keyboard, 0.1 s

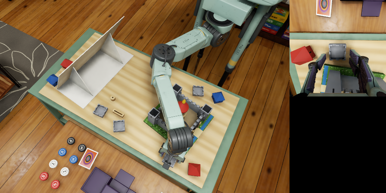R 112 922 212, 0 100 0, -87 0 50, 68. Base. Camera 985, 0 88 48, 100 0 0

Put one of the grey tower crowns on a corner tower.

> a1 f2 s2 q1
